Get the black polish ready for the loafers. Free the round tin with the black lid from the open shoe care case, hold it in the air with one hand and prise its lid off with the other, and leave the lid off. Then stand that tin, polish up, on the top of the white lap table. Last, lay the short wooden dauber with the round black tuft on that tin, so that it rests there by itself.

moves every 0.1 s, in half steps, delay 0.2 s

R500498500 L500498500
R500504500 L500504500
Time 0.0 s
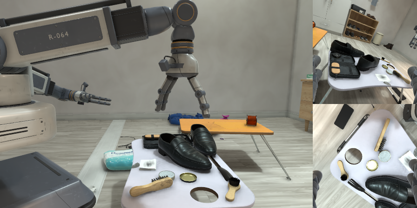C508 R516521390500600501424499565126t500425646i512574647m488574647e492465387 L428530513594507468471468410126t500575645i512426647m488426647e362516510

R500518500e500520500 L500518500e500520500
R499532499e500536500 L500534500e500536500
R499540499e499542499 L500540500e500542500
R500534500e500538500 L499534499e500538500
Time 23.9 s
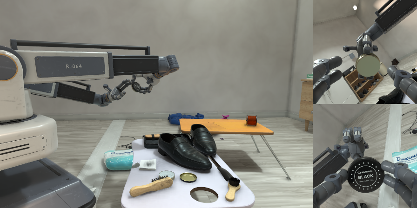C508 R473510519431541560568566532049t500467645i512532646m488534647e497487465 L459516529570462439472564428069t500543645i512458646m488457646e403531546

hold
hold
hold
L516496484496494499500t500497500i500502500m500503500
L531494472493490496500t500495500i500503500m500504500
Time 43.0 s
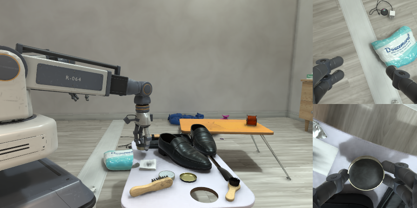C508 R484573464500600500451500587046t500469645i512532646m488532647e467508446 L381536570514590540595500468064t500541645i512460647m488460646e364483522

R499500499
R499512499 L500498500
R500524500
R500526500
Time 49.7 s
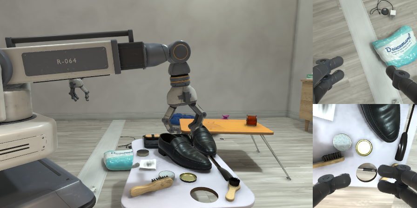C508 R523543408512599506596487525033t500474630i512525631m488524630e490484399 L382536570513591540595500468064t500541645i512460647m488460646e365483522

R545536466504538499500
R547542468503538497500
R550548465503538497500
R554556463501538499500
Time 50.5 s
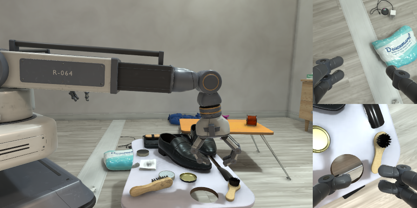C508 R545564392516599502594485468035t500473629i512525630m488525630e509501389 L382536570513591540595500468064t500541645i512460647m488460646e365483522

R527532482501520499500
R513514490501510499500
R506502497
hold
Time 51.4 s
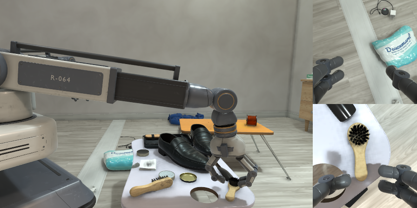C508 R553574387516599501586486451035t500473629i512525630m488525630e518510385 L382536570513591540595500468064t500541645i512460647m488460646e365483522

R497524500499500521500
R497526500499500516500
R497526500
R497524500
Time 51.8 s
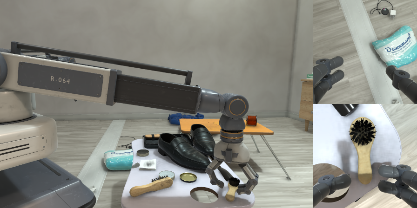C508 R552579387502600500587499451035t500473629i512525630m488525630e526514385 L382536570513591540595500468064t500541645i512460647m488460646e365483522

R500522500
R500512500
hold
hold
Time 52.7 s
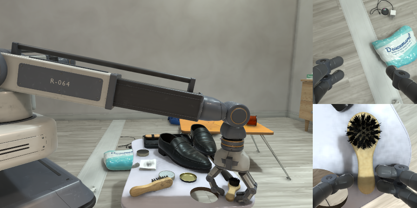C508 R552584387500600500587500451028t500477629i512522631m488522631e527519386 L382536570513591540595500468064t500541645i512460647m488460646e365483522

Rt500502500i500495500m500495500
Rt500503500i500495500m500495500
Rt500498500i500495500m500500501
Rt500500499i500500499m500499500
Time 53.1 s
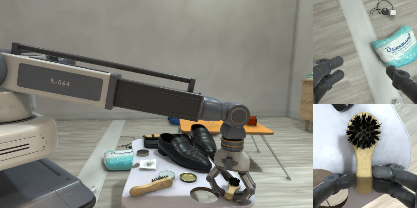C508 R552584387500600500587500451021t500479629i512517630m488517630e527519386 L382536570513591540595500468064t500541645i512460647m488460646e365483522

Rt500502499i500499499m500498499
Rt500505498i500498499m500497498
hold
Rt500505499i500496499m500496499
Rt500505499
hold
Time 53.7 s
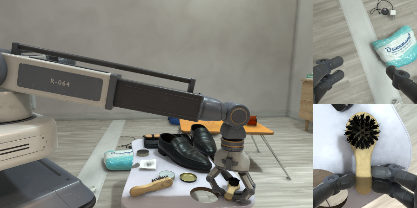C508 R552585387500600500587500451019t500480628i512516630m488516630e527519386 L382536570513591540595500468064t500541645i512460647m488460646e365483522

Rm500495499
hold
R500490500
R500472500
R497452506
R491440517503500497500
R480428531503500494500
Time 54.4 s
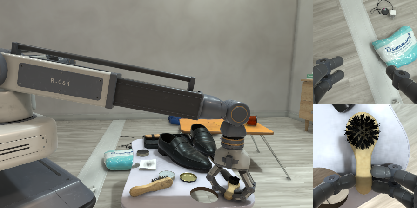C508 R552582387500600500587500451019t500480629i512515630m488516631e527517386 L382536570513591540595500468064t500541645i512460647m488460646e365483522

R469420545501500490500
R460418556500500489500
R457418562503500489500
R455422565504500490500
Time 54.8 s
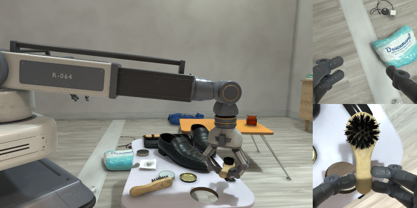C508 R548568394505600501587496451019t500480629i512515630m488516631e521505390 L382536570513591540595500468064t500541645i512460647m488460646e365483522

R450428566503500492500
R445434569504500493500
R439438569504502493500
R435448571506502494500
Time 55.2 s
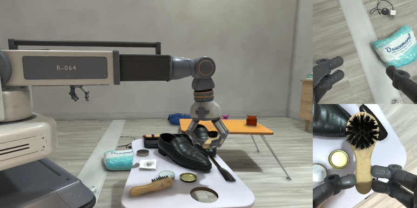C508 R538551408512599502586490451019t500480629i512515630m488516631e506491401 L382536570513591540595500468064t500541645i512460647m488460646e365483522

R432458573506500497500
R428468575506500500500
R423478573506500500500
R422494572504500501500
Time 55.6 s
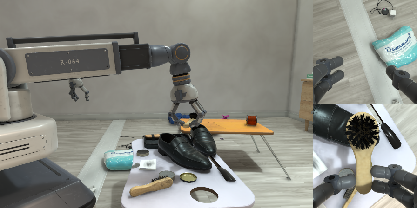C508 R524540423517598505586488450019t500480629i512515630m488516631e491483411 L382536570513591540595500468064t500541645i512460647m488460646e365483522

R419508569504500504500
R418520568503500506500
R419532563501500507500
R423544559500500508500
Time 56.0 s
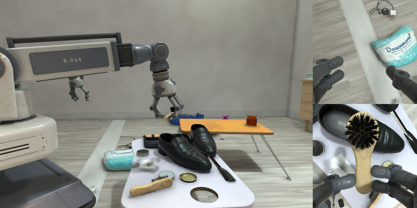C508 R507539439516598508586490449019t500480629i512515630m488516631e476482422 L382536570513591540595500468064t500541645i512460647m488460646e365483522

R426554556499500510500
R429562551497500511500
R431568541494500511500
R433572535493500510500
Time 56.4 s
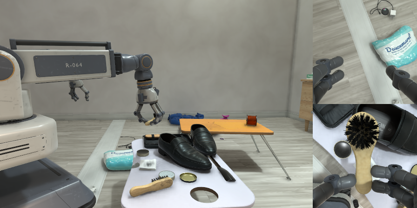C508 R490548452511599507586495449019t500480629i512515630m488516631e465489432 L382536570513591540595500468064t500541645i512460647m488460646e365483522

R439572532493500510500
R450562527494500508500
R465544518497500506500
R479524510499500504500
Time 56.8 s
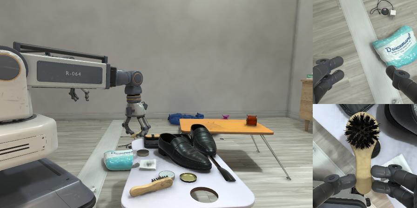C508 R476564461503600502586498449019t500480629i512515630m488516631e457501441 L382536570513591540595500468064t500541645i512460647m488460646e365483522

R492508503
R500500500
hold
R500498500
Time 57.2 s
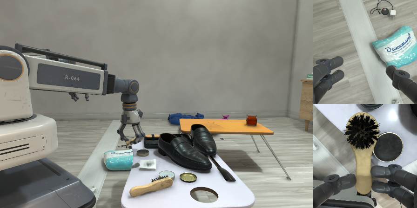C508 R471571463500600499586500449019t500480629i512515630m488516631e455506444 L382536571513591540595500468064t500541645i512460647m488460646e365483522

R504502496
R514508486
R526516477
R533522470
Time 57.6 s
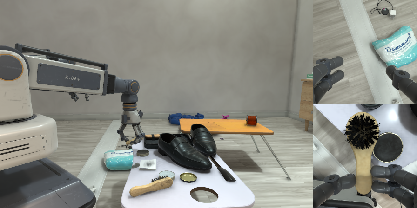C508 R471571463500600500586500449019t500480629i512515630m488516631e455507444 L382536571513591540595500468064t500541645i512460647m488460646e365483522

R531522472
R523520480
R511516489
R506514494
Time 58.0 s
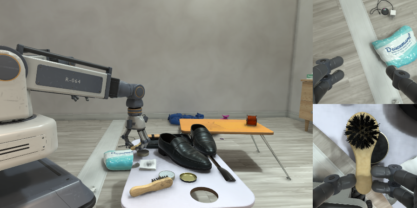C508 R477576457500600500586500449019t500480629i512515630m488516631e460510440 L382536570513591540595500468064t500541645i512460647m488460646e365483522

R503514497
R501514499
R499510499
Rm500495497
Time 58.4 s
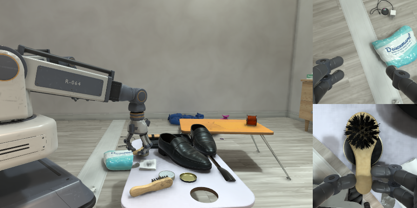C508 R479580456500600500586500449019t500480629i512515630m488516631e462513439 L382536571513591540595500468064t500541645i512460647m488460646e365483522

hold
hold
Rt500502499i500498499m500498499
Rt500501500i500499500m500500501
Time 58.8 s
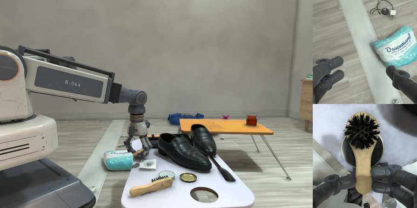C508 R479582456500600500586500449018t500480629i512515630m488516630e462515439 L382536570513591540595500468064t500541645i512460647m488460646e365483522

Rt500498500i500502500m500502500
Rt500497500i500503500m500503500
Rt500496500i500504500m500504500
Rt500493500i500509500m500508500
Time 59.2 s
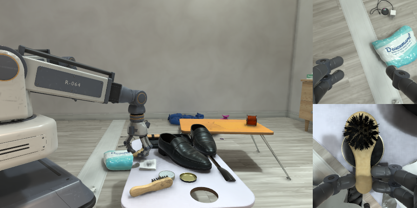C508 R479582456500600500586500449020t500479629i512516630m488517631e462515439 L382536570513591540595500468064t500541645i512460647m488460646e365483522

Rt500496500i500509500
Ri500508500
Ri500503500
R500498500
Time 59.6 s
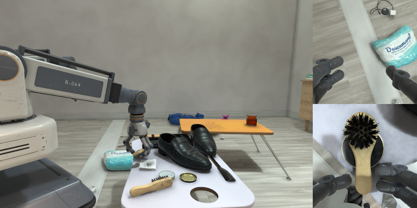C508 R479582456500600500586500449033t500473629i512523630m488524631e462515439 L382536570513591540595500468064t500541645i512460647m488460646e365483522

hold
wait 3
R500480500
R500462500
R499446499
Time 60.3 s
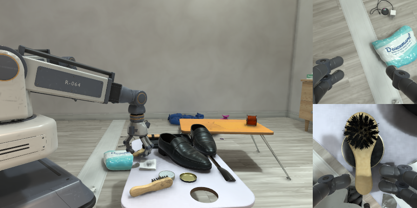C508 R479582456500600500586500449036t500473629i512527630m488526631e462515439 L382536570513591540595500468064t500541645i512460647m488460646e365483522

R499436496
R496426493
R493424490
R494438491
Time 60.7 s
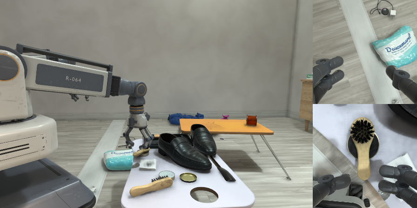C508 R479571456500600500586500449036t500473629i512527630m488526631e461506438 L382536571513591540595500468064t500541645i512460647m488460646e365483522

R497458494
R499478496
R499492499
hold
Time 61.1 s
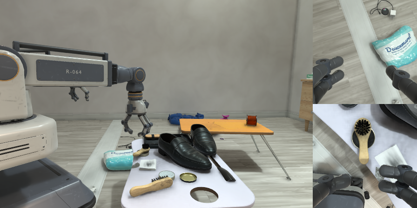C508 R478558454500600500586500449036t500473629i512527630m488526631e460496436 L382536571513591540595500468064t500541645i512460647m488460646e365483522

R500498500
hold
hold
hold
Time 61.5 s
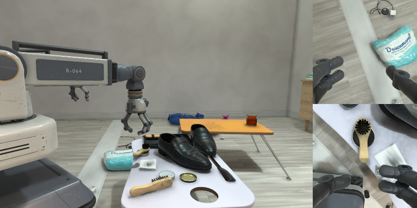C508 R478557454500600500586500449036t500473629i512527630m488526631e460496436 L382536570513591540595500468064t500541645i512460647m488460646e365483522

hold
hold
hold
hold
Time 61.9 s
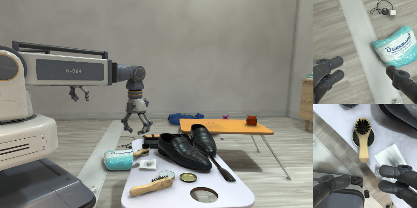C508 R478557454500600500586500449036t500473629i512527630m488526631e460496436 L382536571513591540595500468064t500541645i512460647m488460646e365483522

hold
hold
hold
hold
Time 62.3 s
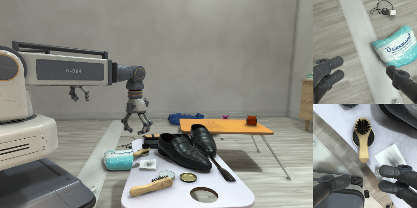C508 R478557454500600500586500449036t500473629i512527630m488526631e460496436 L382536570513591540595500468064t500541645i512460647m488460646e365483522

done
